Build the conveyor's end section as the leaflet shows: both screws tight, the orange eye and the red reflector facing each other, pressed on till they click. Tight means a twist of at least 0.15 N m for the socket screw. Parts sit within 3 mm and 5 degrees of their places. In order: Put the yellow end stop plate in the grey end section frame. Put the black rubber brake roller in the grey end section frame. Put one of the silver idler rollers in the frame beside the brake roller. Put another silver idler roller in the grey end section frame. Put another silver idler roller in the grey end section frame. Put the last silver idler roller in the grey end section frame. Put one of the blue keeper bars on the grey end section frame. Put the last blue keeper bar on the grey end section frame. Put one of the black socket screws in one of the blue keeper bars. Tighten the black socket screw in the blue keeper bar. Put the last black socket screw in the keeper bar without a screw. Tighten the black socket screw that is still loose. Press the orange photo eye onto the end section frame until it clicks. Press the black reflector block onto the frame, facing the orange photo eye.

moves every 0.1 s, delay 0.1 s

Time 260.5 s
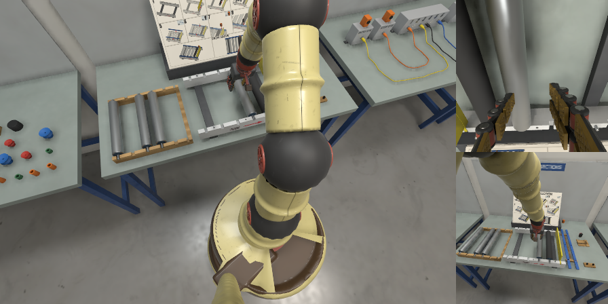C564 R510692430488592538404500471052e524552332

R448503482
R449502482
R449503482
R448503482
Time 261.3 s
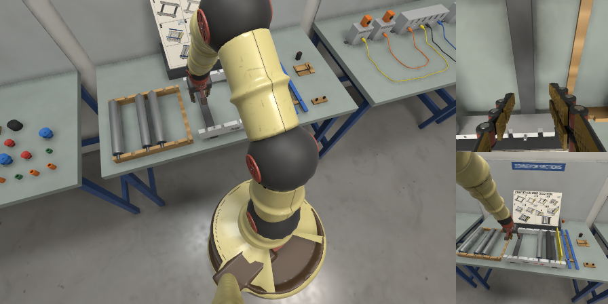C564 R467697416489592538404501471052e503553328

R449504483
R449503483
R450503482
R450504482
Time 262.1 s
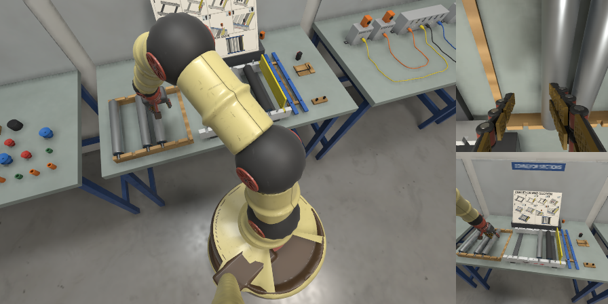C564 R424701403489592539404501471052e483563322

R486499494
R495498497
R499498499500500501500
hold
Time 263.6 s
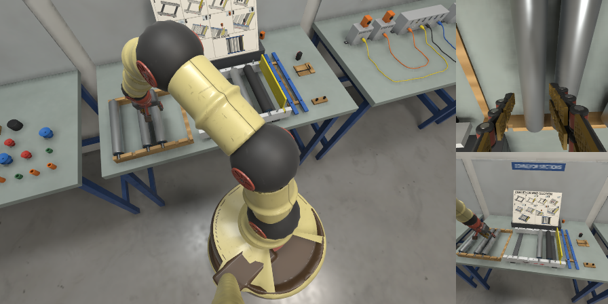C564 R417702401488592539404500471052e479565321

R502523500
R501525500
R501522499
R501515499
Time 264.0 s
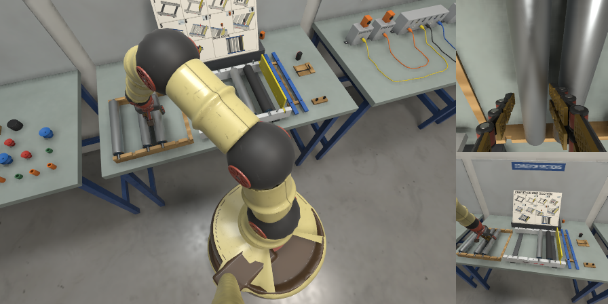C564 R417710401489592538404500471052e477571324

R502506499
R502501499
hold
R501498500500500500485
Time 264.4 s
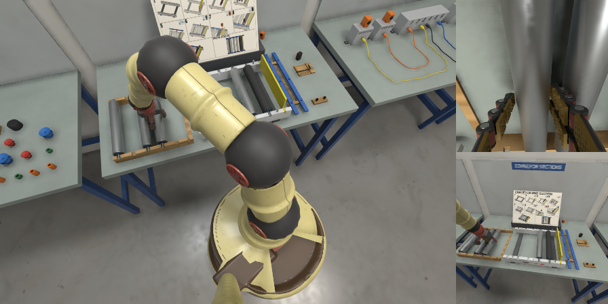C564 R417715401489592539404500471052e476574325

hold
hold
hold
hold
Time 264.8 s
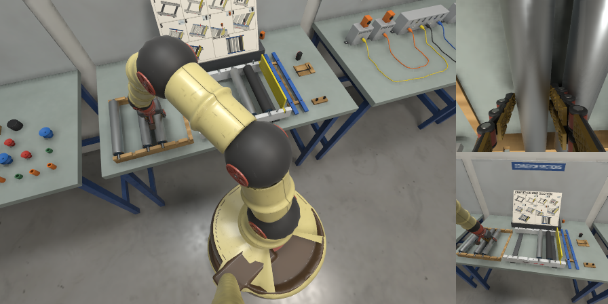C564 R417715401489592539404500471048e475574325

hold
hold
hold
hold
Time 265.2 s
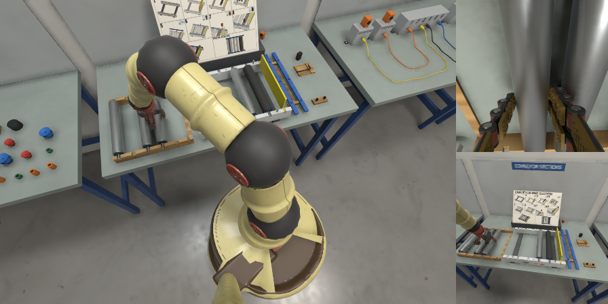C564 R417715401488592538404500471047e476574325

hold
R502492500
R502483500
R501467500
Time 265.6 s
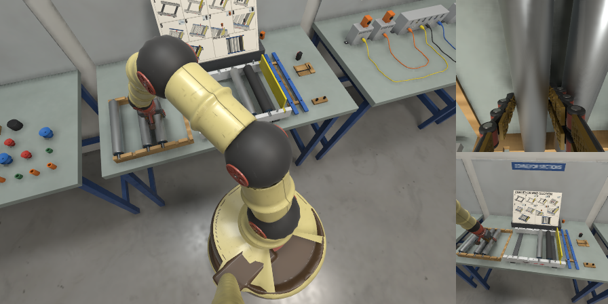C564 R417715401489592538404500471047e476573325

R502454501
R508451502
R516457505
R530471510
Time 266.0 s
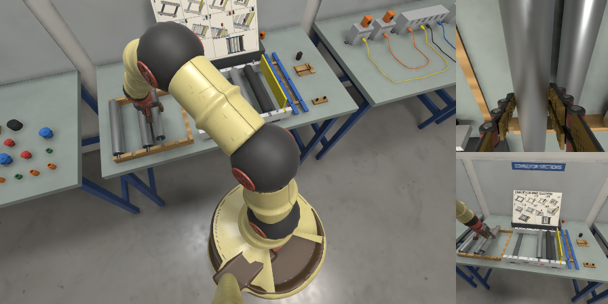C564 R419701401489592538404500471047e481564321

R544484515
R552492517
R554494517
R554495516
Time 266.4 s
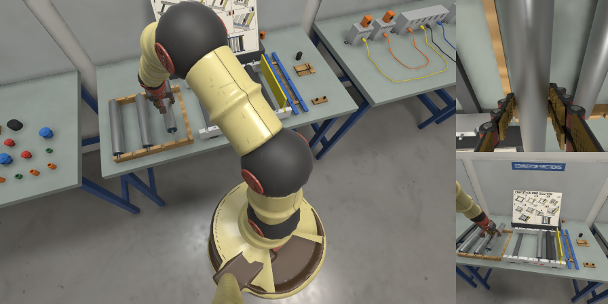C564 R435694406488592538404500470047e491557321

R554495516
R554496516
R553496516
R553496516
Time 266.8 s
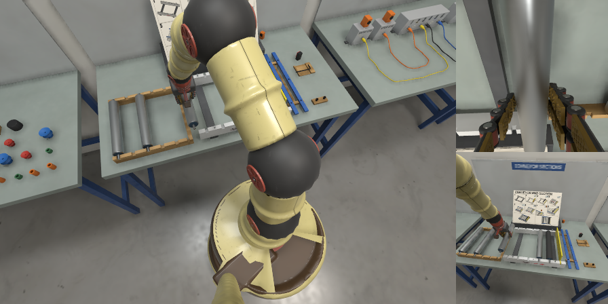C564 R457694413488592538404500470047e501554324

R554496516
R554496515
R553496515
R553496515
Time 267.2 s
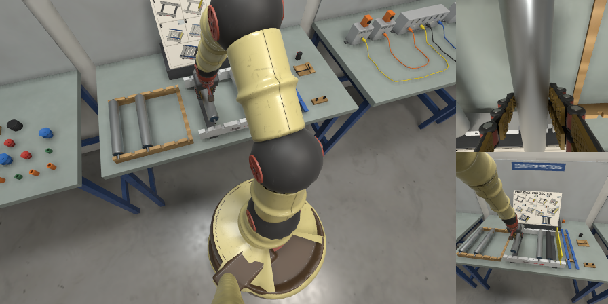C564 R479694420488592538404500471047e510551328

R551497515
R541503511
R529510507
R514513502
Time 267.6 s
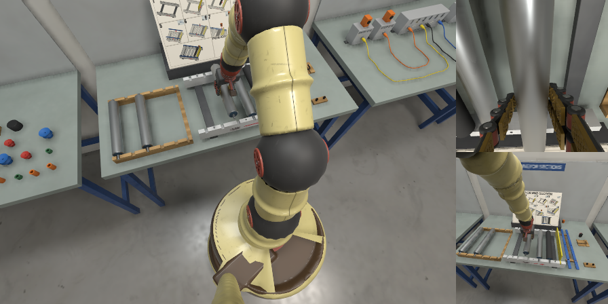C564 R498696426488592538404499471047e519553331

R504510499
R500504498
hold
hold
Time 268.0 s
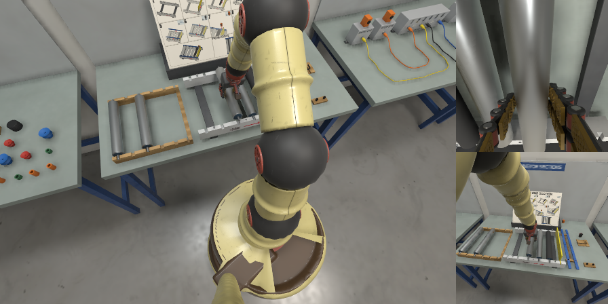C564 R502701427488592538404500471047e520557334

hold
hold
hold
R499496497
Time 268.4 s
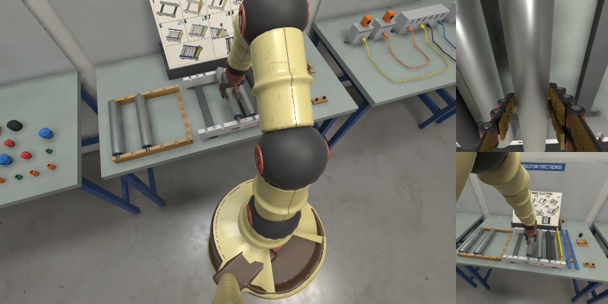C564 R502701427488592538404500471047e520557334

R498496497
hold
hold
hold
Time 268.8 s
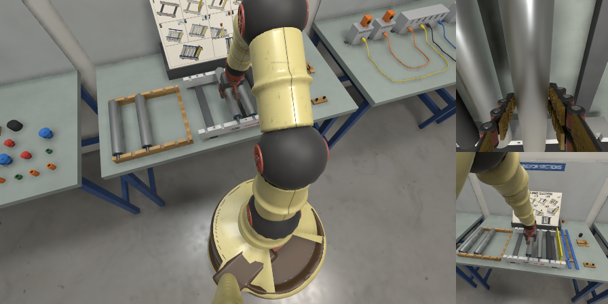C564 R502701427488592538404500471047e520557334

R500499497
R500503497
R500506497500499501500
R501506498
R501505498
